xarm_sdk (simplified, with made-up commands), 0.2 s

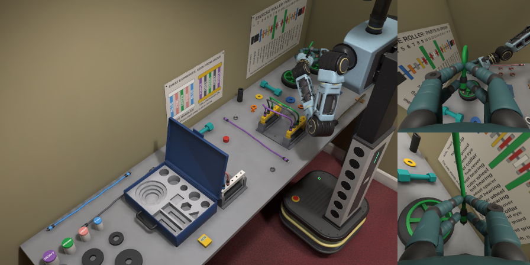R 496 -252 174, 84 48 -27, 52 -53 67, 1, tips 18 -8 132, 19 9 132, -19 12 131, -19 -12 131. L 366 -33 349, 49 -86 -13, -85 -44 -28, 1, tips 19 10 132, 19 -7 132, -19 -13 130, -19 11 131. Base. Camera -591 1556 1447, 55 -48 -68, -66 -75 0
right.set_servo_cartesian([495.6, -251.9, 174.3, 112.0, -43.7, 104.1])
right.set_gripper_position(5)
right.move_thumb(18.2, -8.2, 131.6)
right.move_index(18.6, 8.6, 132.0)
right.move_middle(-18.6, 11.7, 131.1)
right.move_ring(-18.6, -12.0, 131.0)
left.set_servo_cartesian([366.3, -33.4, 348.5, -114.2, -71.9, -127.5])
left.set_gripper_position(4)
left.move_thumb(19.1, 9.5, 131.6)
left.move_index(18.6, -7.2, 131.8)
left.move_middle(-18.6, -12.6, 130.5)
left.move_ring(-18.6, 11.2, 130.6)
base.move(0.0, 0.0, 0.0)

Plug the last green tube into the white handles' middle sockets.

right.set_servo_cartesian([495.8, -252.0, 174.4, 111.9, -43.6, 104.2])
right.set_gripper_position(0)
right.move_thumb(18.3, 19.7, 113.4)
right.move_index(18.6, -31.2, 101.6)
right.move_middle(-18.6, -27.2, 103.4)
right.move_ring(-18.6, 26.2, 104.2)
left.set_servo_cartesian([366.3, -33.7, 348.6, -114.3, -71.9, -127.4])
left.set_gripper_position(0)
left.move_thumb(18.9, -19.5, 113.3)
left.move_index(18.6, 32.3, 100.5)
left.move_middle(-18.6, 24.8, 104.0)
left.move_ring(-18.6, -26.3, 103.1)
base.move(0.0, 3.7, 0.8)
